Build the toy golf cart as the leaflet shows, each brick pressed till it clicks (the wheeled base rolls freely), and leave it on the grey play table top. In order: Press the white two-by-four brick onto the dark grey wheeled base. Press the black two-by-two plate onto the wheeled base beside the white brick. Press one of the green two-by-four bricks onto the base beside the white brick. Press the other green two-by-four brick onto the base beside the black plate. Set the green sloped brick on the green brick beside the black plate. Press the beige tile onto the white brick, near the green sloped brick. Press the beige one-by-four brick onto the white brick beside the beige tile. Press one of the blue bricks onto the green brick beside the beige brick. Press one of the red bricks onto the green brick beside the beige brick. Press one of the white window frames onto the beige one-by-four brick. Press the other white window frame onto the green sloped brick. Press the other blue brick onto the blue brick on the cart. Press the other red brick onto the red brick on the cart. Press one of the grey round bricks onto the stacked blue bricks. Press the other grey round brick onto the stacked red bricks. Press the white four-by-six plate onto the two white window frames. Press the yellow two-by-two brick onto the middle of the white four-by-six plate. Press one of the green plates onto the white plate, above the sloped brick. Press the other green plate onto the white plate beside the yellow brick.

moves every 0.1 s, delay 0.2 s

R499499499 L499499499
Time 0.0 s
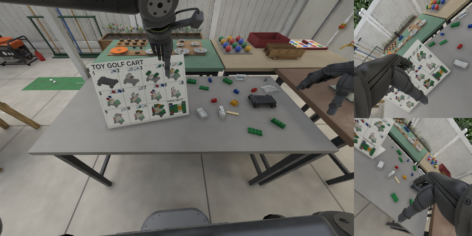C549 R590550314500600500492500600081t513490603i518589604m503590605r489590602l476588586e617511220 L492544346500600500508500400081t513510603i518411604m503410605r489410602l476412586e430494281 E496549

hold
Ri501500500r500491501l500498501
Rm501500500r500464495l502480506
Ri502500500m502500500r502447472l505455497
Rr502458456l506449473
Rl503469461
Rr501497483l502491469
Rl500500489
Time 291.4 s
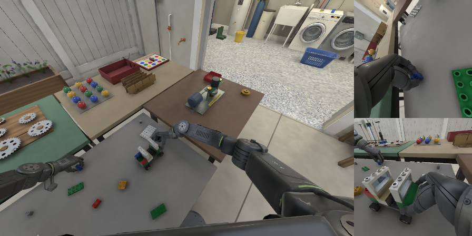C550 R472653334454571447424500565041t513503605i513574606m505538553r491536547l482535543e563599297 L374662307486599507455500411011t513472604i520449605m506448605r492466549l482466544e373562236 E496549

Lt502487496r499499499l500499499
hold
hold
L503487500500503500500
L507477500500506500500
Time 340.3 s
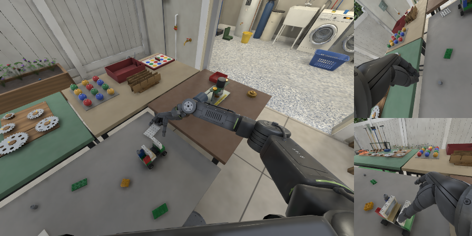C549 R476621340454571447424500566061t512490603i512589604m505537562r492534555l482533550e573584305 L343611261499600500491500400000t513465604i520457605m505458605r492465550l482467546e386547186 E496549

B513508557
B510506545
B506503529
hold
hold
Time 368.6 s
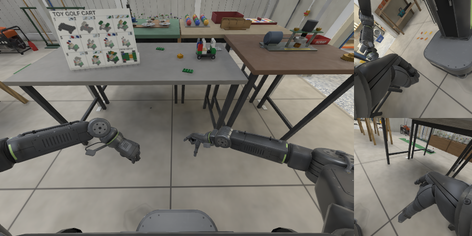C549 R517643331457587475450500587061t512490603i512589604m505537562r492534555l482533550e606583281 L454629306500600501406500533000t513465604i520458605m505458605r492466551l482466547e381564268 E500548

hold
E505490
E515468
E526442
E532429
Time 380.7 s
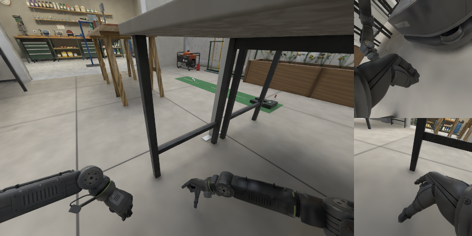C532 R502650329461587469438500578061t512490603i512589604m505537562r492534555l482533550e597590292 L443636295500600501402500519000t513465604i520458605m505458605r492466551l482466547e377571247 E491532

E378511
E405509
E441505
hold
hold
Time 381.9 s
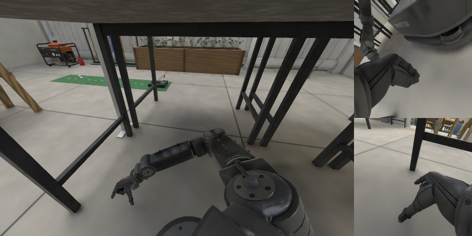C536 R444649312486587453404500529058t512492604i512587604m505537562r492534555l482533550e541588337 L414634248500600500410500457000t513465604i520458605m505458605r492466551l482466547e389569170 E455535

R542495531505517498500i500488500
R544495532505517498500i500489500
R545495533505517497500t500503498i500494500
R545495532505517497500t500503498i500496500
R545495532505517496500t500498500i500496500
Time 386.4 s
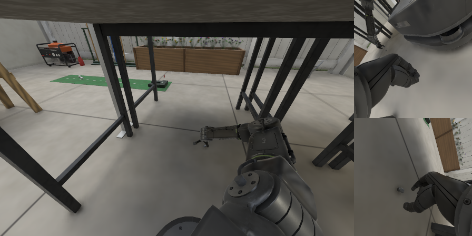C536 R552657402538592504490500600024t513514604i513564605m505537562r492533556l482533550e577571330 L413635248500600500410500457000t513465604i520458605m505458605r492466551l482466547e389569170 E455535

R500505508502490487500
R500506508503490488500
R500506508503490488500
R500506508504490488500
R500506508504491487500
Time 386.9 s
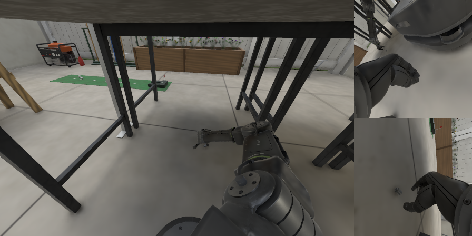C536 R552659406555582515474500596024t513514604i513564605m505537562r492533556l482533550e573576331 L413635248500600500410500457000t513465604i520458605m505458605r492466551l482466547e389569170 E455535

R500506507505490487500
R500505507505491488500
R500503505503493492500
hold
hold
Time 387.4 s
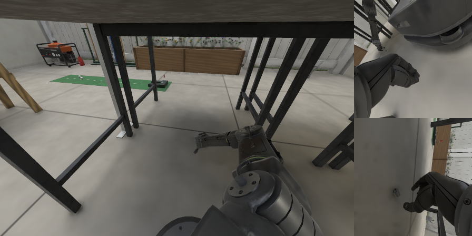C536 R553662410565571527462500592024t513514604i513564605m505537562r492533556l482533550e569581331 L413635248500600500410500457000t513465604i520458605m505458605r492466551l482466547e389569170 E455535

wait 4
R499499500
hold
hold
hold
R499507497501496500500
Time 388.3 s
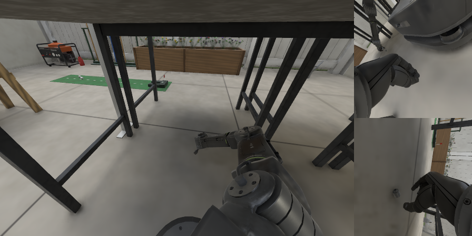C536 R552662410565571527461500592024t513514604i513564605m505537562r492533556l482533550e569581332 L413635248500600500410500457000t513465604i520458605m505458605r492466551l482466547e389569170 E455535

R498515495501492500500
R498520495500492500500
R499519497500495500500
R500516499
R500513499
R500507500
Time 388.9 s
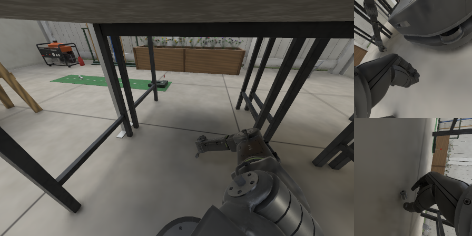C536 R552669408563571533454500589024t513514604i513564605m505537562r492533556l482533550e568585331 L413635248500600500410500457000t513465604i520458605m505458605r492466551l482466547e389569170 E455535

hold
R500500500
Rt500503500i500498500
Rt500505500i500495500
hold
Rt500505500i500495500
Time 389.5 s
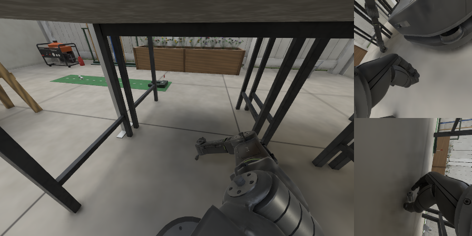C536 R552671408563571533454500589022t512516604i513563605m505537562r492533556l482533550e567586330 L413635248500600500410500457000t513465604i520458605m505458605r492466551l482466547e389569170 E455535

Rt500504500i500495500
Rt500504500i500495500
Rt500504500i500494500
Rt501505500i501493500
Ri501493500
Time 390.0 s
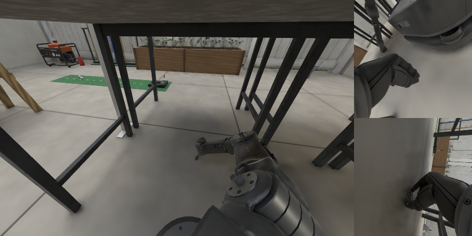C536 R552671408563571533454500589013t512522605i512558606m505537562r492533556l482533550e567586330 L413635248500600500410500457000t513465604i520458605m505458605r492466551l482466547e389569170 E455535

Rt501504500i501492499
Rt500504500i501491499
Rt500505500i501492499
Rt500502499i500496499
Rt501507498i502491497m500500499r500500499
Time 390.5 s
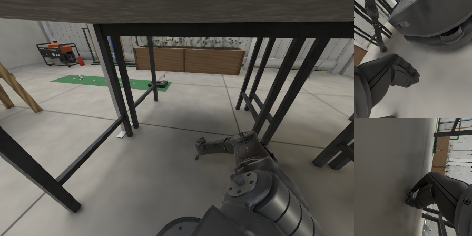C536 R552671409563571533454500589005t512526605i513552606m505537562r492533556l482533550e567586330 L413635248500600500410500457000t513465604i520458605m505458605r492466551l482466547e389569170 E455535

Rt502512496i503486495m500500497r500500497l501500498
Rt502515495i503483493
Rm500500497r500500497l501500498
Ri502483493m500500497l500500498
Ri503483494r500500498
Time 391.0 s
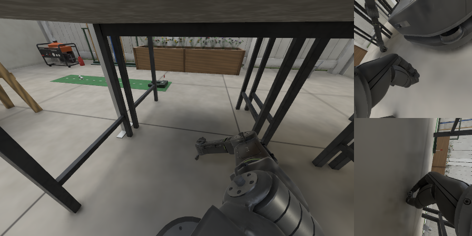C536 R552671409563571533454500589003t513528604i513550606m505537559r492533552l483533547e567586330 L413635248500600500410500457000t513465604i520458605m505458605r492466551l482466547e389569170 E455535

Rm500500497r500500498l500500498
hold
Rm500500498r500500498l500501498
R500499500m500500498r500501498
R500494500
R500487500
R500481501t501510497i502488496m500501498r500501499l500501499
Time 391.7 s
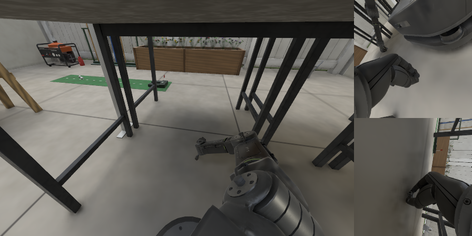C536 R552670408563571533454500589004t513527604i513550606m506537554r492534549l482534544e567586330 L413635248500600500410500457000t513465604i520458605m505458605r492466551l482466547e389569170 E455535

R500480500t500507498i501492497m500501499
R500480500r499501500
R500481500m500499501
R501486500t501508498i501492498l500500501
hold
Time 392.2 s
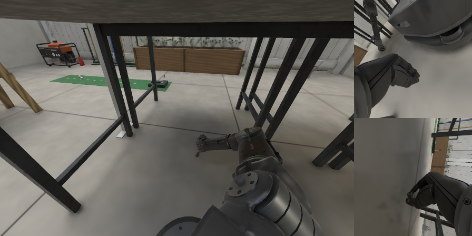C536 R552663408563571533454500589005t512527604i513550605m506538553r491535548l482535543e571581331 L413635248500600500410500457000t513465604i520458605m505458605r492466551l482466547e389569170 E455535

hold
hold
R492494492498499504500
R485488483497497507500
R479482476495496510500
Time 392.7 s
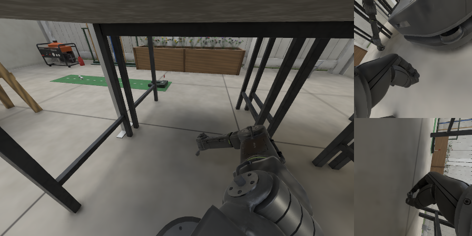C536 R551661408562571533454500589005t512527604i513550606m506537554r491535548l481535544e572579331 L413635248500600500410500457000t513465604i520458605m505458605r492466551l482466547e389569170 E455535

R478481473494495511500t501509498i501490497
R476481472493495512500t501511497i502489496r500501499l501500499
R476481471493495512500t501512496i502487495m500501499
R475480471492495512500t502514496i503486495
R476480471492495512500t502515495i503485495
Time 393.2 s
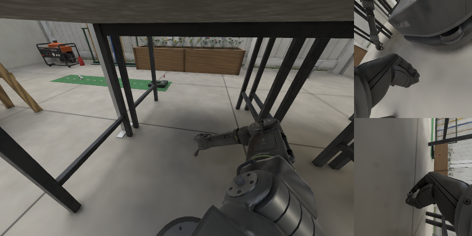C536 R540653395546584529447499585005t512527605i513550606m506538553r491536548l482535543e579569329 L413635248500600500410500457000t513465604i520458605m505458605r492466551l482466547e389569170 E455535

R476481471492495512500t502516494i502485494r500500499
R475483471492495512500t502516495
R474484469491495512500
R472485468491495512500t502515495
R470486465490494513500
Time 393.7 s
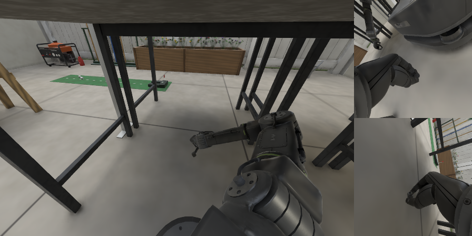C536 R530646384530593523441499581004t513527604i513550606m506538553r491536547l482535543e584561327 L413635248500600500410500457000t513465604i520458605m505458605r492466551l482466547e389569170 E455535

R468488463489494513500
R467489462489494514500
R467490462489494513500
R466490462488494513500
R466491462488493513500
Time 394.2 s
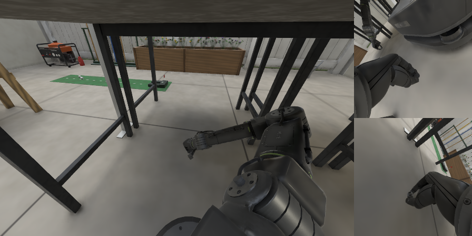C536 R516642367510599510435499576004t513527604i513549606m506538553r491536547l482535543e586557325 L413635248500600500410500457000t513465604i520458605m505458605r492466551l482466547e389569170 E455535

R466491462488493513500
R467491462488494513500
R467491462487494513500
R466491462487494512500
R466491462487493512500
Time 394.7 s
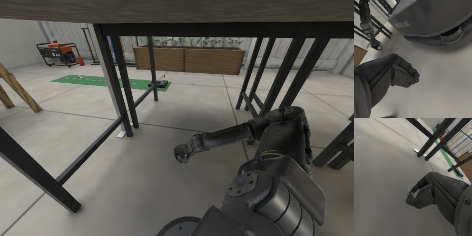C536 R499638349490599490427500569004t513527604i513549606m506538553r491536547l482535543e585558326 L413635248500600500410500457000t513465604i520458605m505458605r492466551l482466547e389569170 E455535

R466491462487494512500
R467491462487494511500
R466491462486494511500
R466491462486493511500
R466492462486494511500e486518508
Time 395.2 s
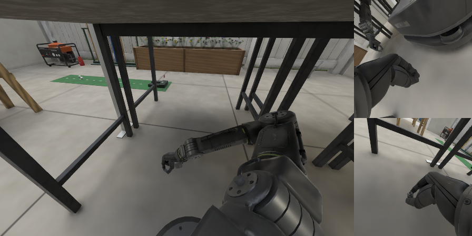C536 R485634333477593471422500562004t513527604i513549606m506538553r491536547l482535543e582563328 L413635248500600500410500457000t513465604i520458605m505458605r492466551l482466547e389569170 E455535

R466492462486494510500
R466492462486494510500t502514495i503486495
R467492463486494509500t501510497i501491497
R468492465487494509500t501508498i501492498
R472494470488495508500m500500501r500500501
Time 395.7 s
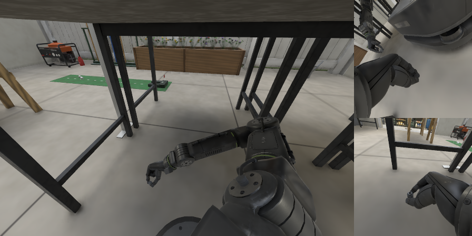C536 R470630316468581450416500555005t513527604i514550606m506538553r491536547l482535543e575572331 L413634248500600500410500457000t513465604i520458605m505458605r492466551l482466547e389569170 E455535

R478495476490496506500i501492498l500500501
R487497485494497504500t501508498m500499501
R494498492
hold
hold
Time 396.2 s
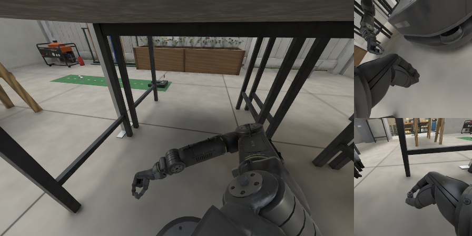C536 R461628306465571439413500550005t513527605i513550606m506537554r491536548l482535544e569579333 L413634248500600500410500457000t513465604i520458605m505458605r492466551l482466547e389569170 E455535

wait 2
B498500497
B495501490
B491502483
B488503476
B485504469
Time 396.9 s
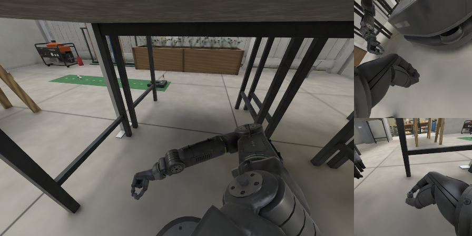C536 R461628306465571438413500549005t513527605i513550606m506537554r491536548l482535544e570579332 L413634248500600500410500457000t513465604i520458605m505458605r492466551l482466547e389569170 E455535

B481505461
B478505455
R500499500 B475506449
B472507444
B469508438
